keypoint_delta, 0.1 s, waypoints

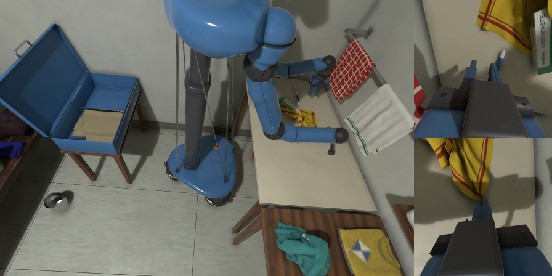R 750 891 696, 23 79 57, 94 -34 9, 2. L 768 838 998, 14 99 -1, -99 14 4, 30. Base. Camera 1215, 8 81 58, 99 -10 0

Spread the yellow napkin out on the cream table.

R500500502505499501496502500 L500500502 B500497500
